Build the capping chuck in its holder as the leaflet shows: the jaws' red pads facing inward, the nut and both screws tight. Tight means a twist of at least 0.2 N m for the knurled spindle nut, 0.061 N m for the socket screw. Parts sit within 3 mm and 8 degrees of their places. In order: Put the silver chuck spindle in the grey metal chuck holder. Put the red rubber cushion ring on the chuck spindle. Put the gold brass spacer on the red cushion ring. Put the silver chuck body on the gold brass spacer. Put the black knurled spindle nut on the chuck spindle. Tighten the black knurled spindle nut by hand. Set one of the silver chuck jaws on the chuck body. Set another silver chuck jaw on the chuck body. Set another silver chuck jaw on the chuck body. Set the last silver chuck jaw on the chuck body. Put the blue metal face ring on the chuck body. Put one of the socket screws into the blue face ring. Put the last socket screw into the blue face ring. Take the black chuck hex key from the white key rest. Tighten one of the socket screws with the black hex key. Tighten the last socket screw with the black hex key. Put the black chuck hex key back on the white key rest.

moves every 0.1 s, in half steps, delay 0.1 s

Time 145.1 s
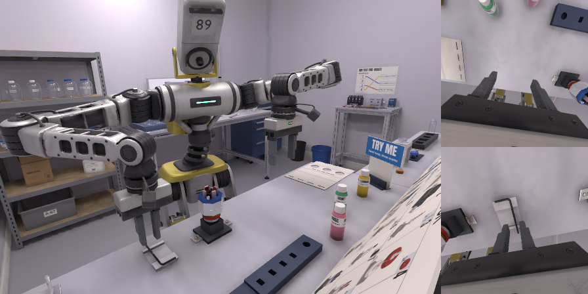C516 R452590364500600500422500437022e383529384 L540562413500600500418500442072e590503464

hold
hold
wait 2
R500508500
R500516502
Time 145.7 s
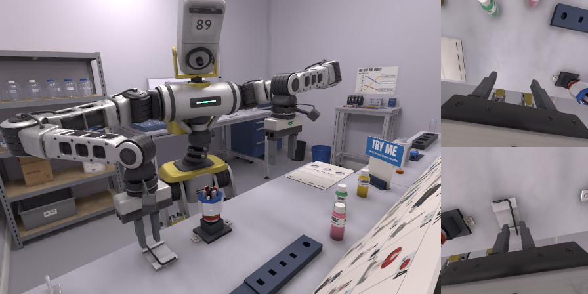C516 R452592364500600500422500437022e382529384 L540562413500600500418500442072e590503464

R500524502
R500530500
R500526500
R500518500
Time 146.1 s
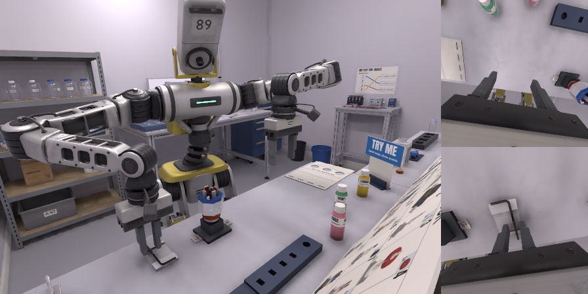C516 R452597364500600500422500437022e383531384 L540563413500600500418500442072e590503464

R500510500
hold
hold
R500500500500500500478
hold
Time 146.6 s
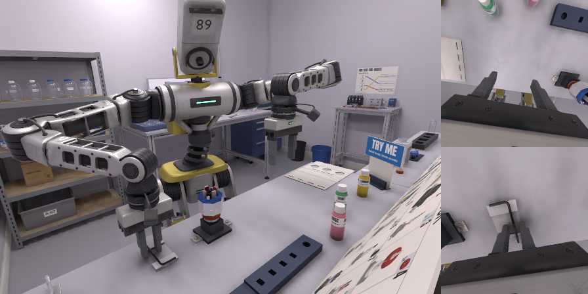C516 R452598364500600500422500437022e383532384 L540563413500600500418500442072e590503464

hold
hold
hold
hold
R500490500
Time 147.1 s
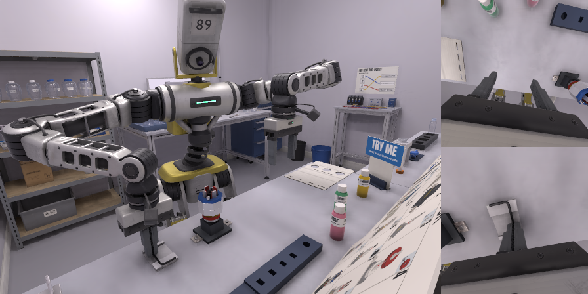C516 R452598364500600500422500437003e383532384 L540563413500600500418500442072e590503464

R500476502e496484500
R500452502
R502430500502498498500 L498500500
R512422502504488494500 L490494492496500506500
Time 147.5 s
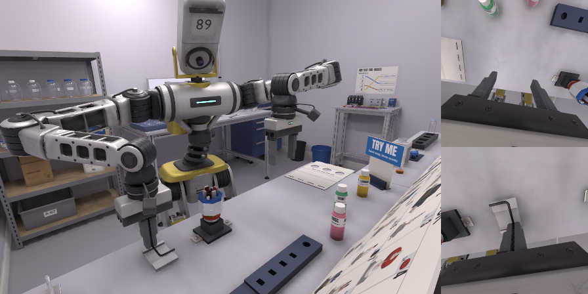C516 R452589364501600500422500437003e382528384 L540563413500600500418500442072e590502464

R526428507506474488500 L481484481494502512500
R542444511509458478500 L461472465487504524500
R552458514509448470500 L440458446481506533460
R558464514507442466500 L428448438477508539460
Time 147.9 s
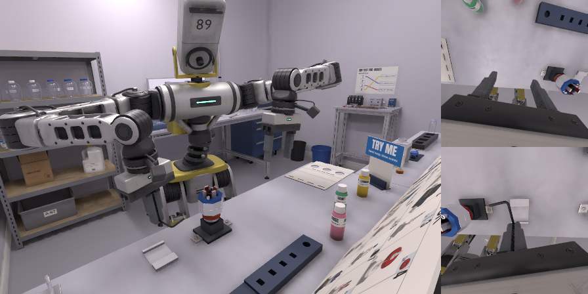C516 R460576366515599508445515418003e383526383 L531557405484598491419481445051e590504463

R560464514503442464500 L426444433475508543475
R559462516499442462500 L426444433473506543500e495516484
R557462516497444460500 L426444433473506543500e493518480
R557462516495446458500 L428446438473506539500
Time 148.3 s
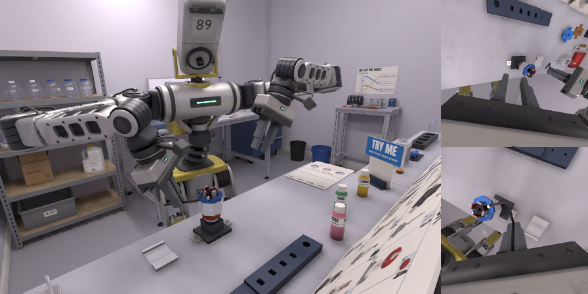C516 R471569369533593518484524404003e384526382 L517546393457587477425451455026e589506460

R558462514491448456500 L436456442477506535500
R558462514488448454500 L447480456483504523500
R556462514486452453500 L461504473492502514500
R548466514485462459500 L473514483496500506500
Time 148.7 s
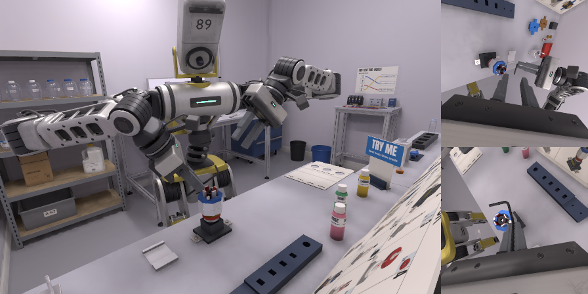C516 R485559373555578530534512407003e388529380 L503539382438571467437430466026e585513452

R536474509487472470500 L482516489
R520484505493484482500 L490512496
R508496502498494492500
R502500500500498498500
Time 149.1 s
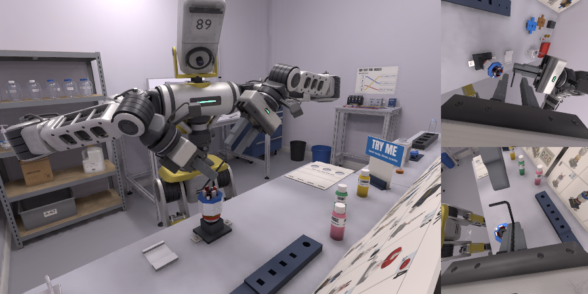C516 R490556374562571533547500412003e389531379 L501542380438571466438429467026e584514450

L500500500
hold
hold
L492508496
L484518491
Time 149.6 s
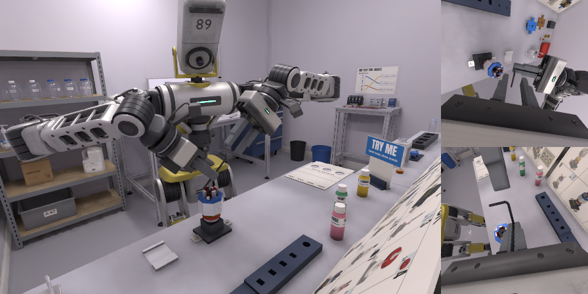C516 R490556374562571534548500412003e389531379 L501542380438571466438429467026e584514450

L474530487
L469536483
L471536483
L476528487
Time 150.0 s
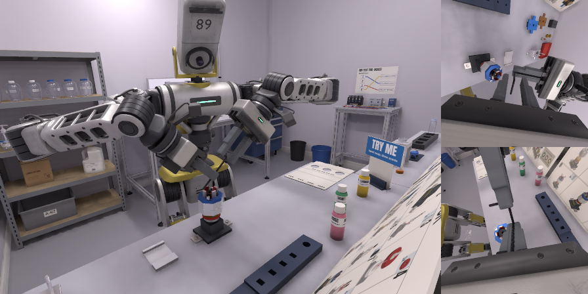C516 R490556374562571534548500412003e389531379 L495549377438571467438429466026e580517445

L486516492
L494506496e498494498
hold
hold
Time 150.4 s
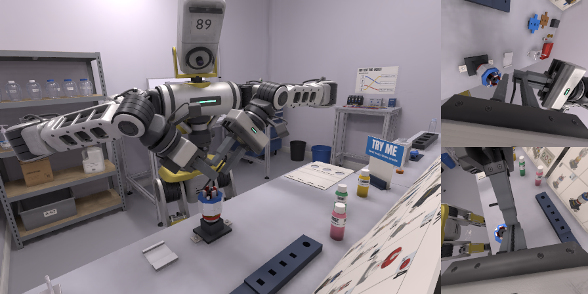C516 R490555374562571534548500412003e389530379 L492551375438571466438429466026e579516444

hold
L500500500500500500474
hold
hold
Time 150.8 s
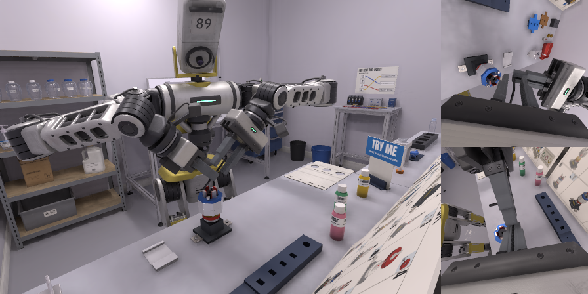C516 R490556374562571534548500412003e389530379 L492552375438571466438429467003e579516444

L500500500
hold
hold
R500498500500500500519
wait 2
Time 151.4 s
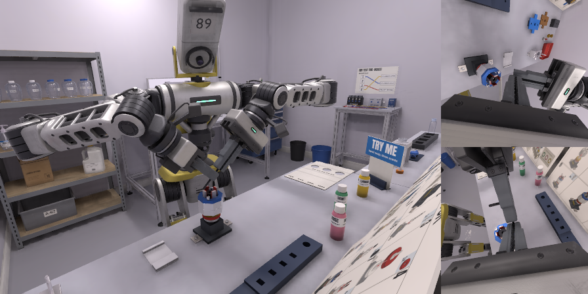C516 R490555374562571534547500412022e389530379 L492552375438571466438429467003e579516444

hold
R496496498
R488490496 L502498502
R478478489 L506494504502498500500
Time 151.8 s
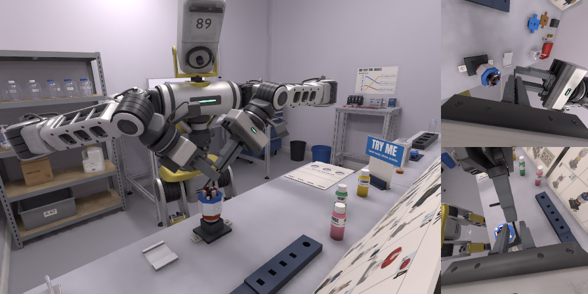C516 R489554374562571534547500412022e389530380 L492551375438571466438429467003e579516444

R467464483 L512486506
R453464474 L512484506512486502500
R437472466 L508486506530468507500
R423484457 L502492506548450510500
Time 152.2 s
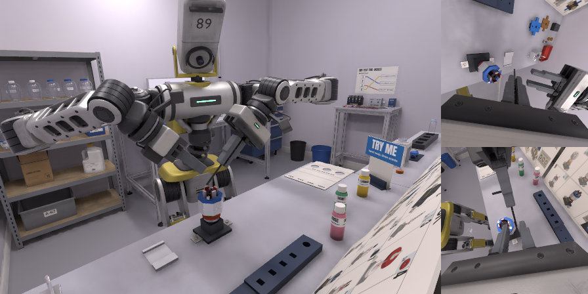C516 R479547368562571533547500412022e383527383 L495549377440573467445432452003e580513445

R412494451 L496498502558436512500
R406500449 L492502500562426514500
R404502449 L490502500562422512500e468452485
R414500453e477488519 L490500502560420510500e464450485
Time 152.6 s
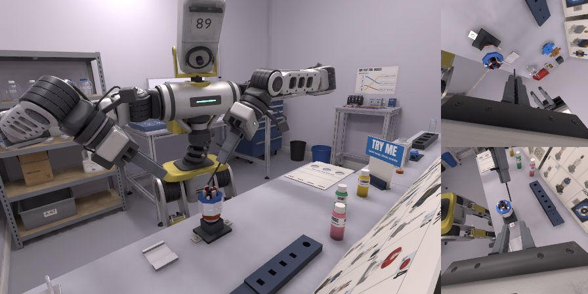C516 R459547357562571534547500412022e376526389 L493549377449581472488461408003e574504442

R429500462 L492500502556418510500e464452487
R453500474 L492500502552414508500
R478502489 L492502502550412506500
R494500496 L492502500548412506500
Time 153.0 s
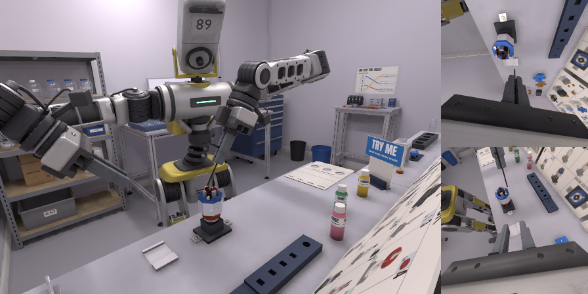C516 R448547352562571534548500412022e374524391 L491549378460589478549500413003e566494439

L492500500546410506500
L492500502542408503500
L492500502540408499500e446458494
L492500502536408497500e442460496
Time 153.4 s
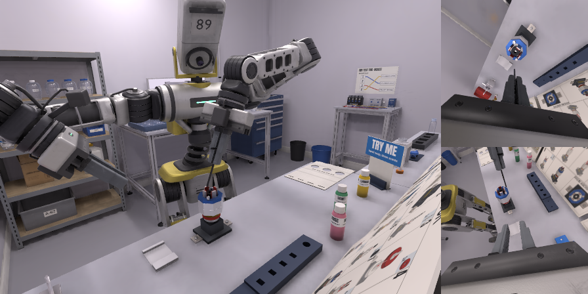C516 R448547351562571534548500412022e374524391 L490549378470594483589521459003e559488437

L492500500532406497500e442464496
R500500500 L492500502530404497500
L492498502528402495500
L492500502524402493500
